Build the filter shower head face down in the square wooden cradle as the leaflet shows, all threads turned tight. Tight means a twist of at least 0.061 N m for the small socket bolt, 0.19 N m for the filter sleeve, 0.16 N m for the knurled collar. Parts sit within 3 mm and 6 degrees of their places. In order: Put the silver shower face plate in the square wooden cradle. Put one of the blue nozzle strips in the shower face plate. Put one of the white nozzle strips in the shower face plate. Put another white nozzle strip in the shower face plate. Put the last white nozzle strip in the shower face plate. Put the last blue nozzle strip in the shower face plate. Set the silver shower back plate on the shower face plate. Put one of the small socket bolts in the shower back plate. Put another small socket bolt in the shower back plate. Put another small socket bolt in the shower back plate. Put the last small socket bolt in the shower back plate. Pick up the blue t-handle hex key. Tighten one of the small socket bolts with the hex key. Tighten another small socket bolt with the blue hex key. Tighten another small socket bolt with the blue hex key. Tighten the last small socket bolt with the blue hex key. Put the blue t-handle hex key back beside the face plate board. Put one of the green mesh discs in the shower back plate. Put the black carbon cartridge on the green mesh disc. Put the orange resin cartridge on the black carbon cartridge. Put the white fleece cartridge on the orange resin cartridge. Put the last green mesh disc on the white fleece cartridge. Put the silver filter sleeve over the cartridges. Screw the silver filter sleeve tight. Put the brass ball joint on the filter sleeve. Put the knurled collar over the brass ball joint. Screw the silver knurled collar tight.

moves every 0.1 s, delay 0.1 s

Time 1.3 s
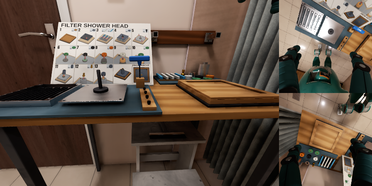C520 R569475319500600500411500453126t500425646i512574647m488574647e626445280 L467463306501600500589499545126t500575645i512426647m488426647e414420255 E473520

hold
R500497500 L500497500
R500491499e500502506 L501490499e499500504
R500483499501500501500e500498508 L501482499501500500500e498497506
R500476500e500490507 L501475499e500490504
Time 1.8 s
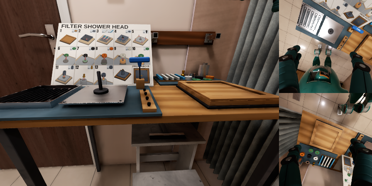C520 R569474318500600500412500453126t500425646i512574647m488574647e626448281 L468462305501600501589499545126t500575645i512426647m488426647e414422255 E473520

R501472499e498485507 L500471499501500501500e503486502
R500473499500500500500e498482505 L500472499e505483500
R500477500e500480501 L501477499e504482498
R500479500501500500500e501477498 L500478499e504481497
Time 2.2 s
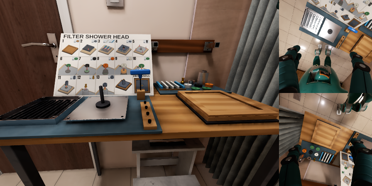C520 R569473317499600501411500454126t500425646i512574647m488574647e626453283 L468460304500600502589499545126t500575645i512426647m488426647e416427255 E473520

R500478499e501475496 L500478499e505480495
R500481499e501476496 L500481500e505482495
R500482500e501475495 L500482500e506484495
R499482501499500500500e501472494 L500483501e507484494
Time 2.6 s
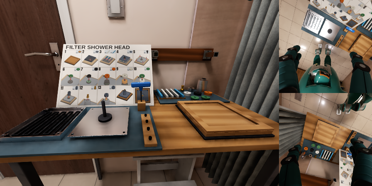C520 R570476315500600502411501454126t500425646i512574647m488574647e627454280 L469463302500600502589499545126t500575645i512426647m488426647e419430252 E473520

R499489502e501471493 L499491502499500500500e507488494
R498496503499499500500e500479495 L498499503498500499500e505497497
R499502502 L499504503e502503501
R500504501499500499500 L499506502
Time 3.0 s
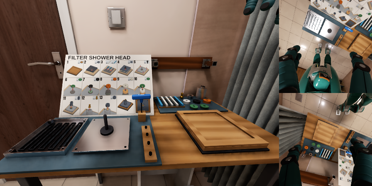C520 R570482315500600500412500453126t500425646i512574647m488574647e628453277 L469470302501600500589499545126t500575645i512426647m488426647e422435249 E473520

hold
hold
hold
B498503507
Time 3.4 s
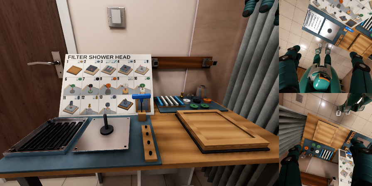C520 R570482316501600500412501453126t500425646i512574647m488574647e628453277 L469470302501600500589499545126t500575645i512426647m488426647e422436250 E473520

B493508523
B488513540
B485516549
B486516545
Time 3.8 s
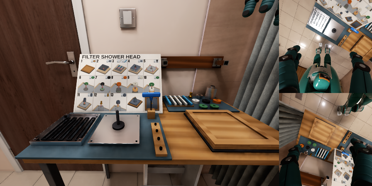C520 R570482316501600500412501453126t500425646i512574647m488574647e629453276 L469470302500600500589500545126t500575645i512426647m488426647e423436252 E473520

B491511530
hold
hold
L502500503
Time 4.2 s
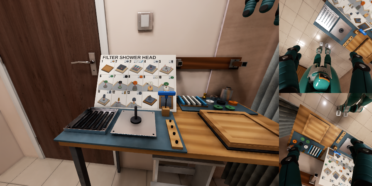C520 R570482315501600500412501453126t500425646i512574647m488574647e628453278 L469470302501600501589499545126t500575645i512426647m488426647e422436249 E473520

hold
hold
hold
hold
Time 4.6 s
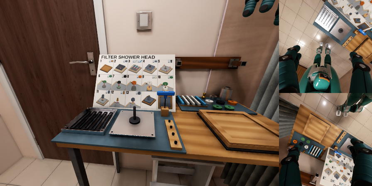C520 R570482315501600500412501453126t500425646i512574647m488574647e628453277 L469470302501600500589499545126t500575645i512426647m488426647e422436250 E473520

hold
hold
hold
L500500500 E494500
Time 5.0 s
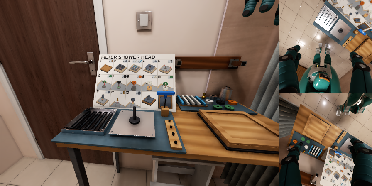C520 R570482315501600500412501453126t500425646i512574647m488574647e628453277 L469470302501600500589499545126t500575645i512426647m488426647e422436249 E473520

E474502
E444505
R500500500 E419507
E413507
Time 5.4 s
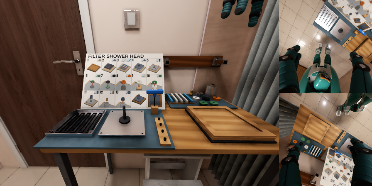C521 R558482324501600500419501442126t500425646i512574647m488574647e619453294 L459470298501600500582499557126t500575645i512426647m488426647e419436239 E465521

E429505
hold
hold
hold
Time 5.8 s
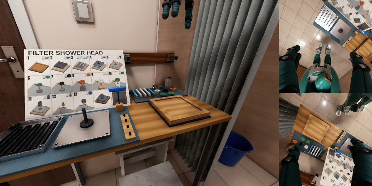C522 R528481336501600500438501421126t500425646i512574647m488574647e595452325 L440469283500600500563499578126t500575645i512426647m488426647e419435215 E449522

hold
hold
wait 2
L498500492e496495491
L496500482e492489480
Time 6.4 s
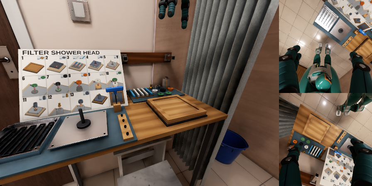C522 R526481337501600500439501421126t500425646i512574647m488574647e594452326 L440469282500600500562499578126t500575645i512426647m488426647e419435214 E448522

L492499472e489484469
L490499464e485488463
L489500457e482494458
L488500453
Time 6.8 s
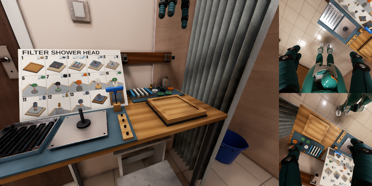C522 R526481337501600500439501421126t500425646i512574647m488574647e594452326 L436469269500600501562499578126t500575645i512426647m488426647e414430202 E448522

L488499451
L487500450
L487500450
L488499452
